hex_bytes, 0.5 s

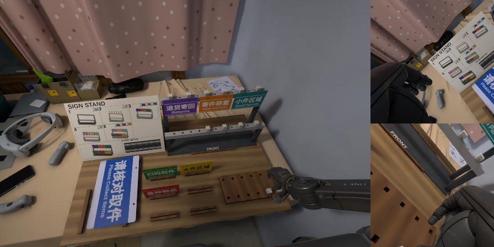R 350 679 259, 10 99 2, -14 0 99, 19, tips 12 17 104, 13 61 106, 6 37 62, -9 34 55, -18 32 50. L -411 239 81, 0 100 0, 14 0 -99, 81, tips 13 10 103, 18 -89 104, 3 -90 105, -11 -90 102, -24 -88 86. Base. Head -8 50. Camera 821, 0 77 64, 100 0 0

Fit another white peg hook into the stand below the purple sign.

7CE7A798B800800800C228008008008008008008008008008008008008008008008007FC801800800800000800800800800800800800800800800800800800800800800800800800800
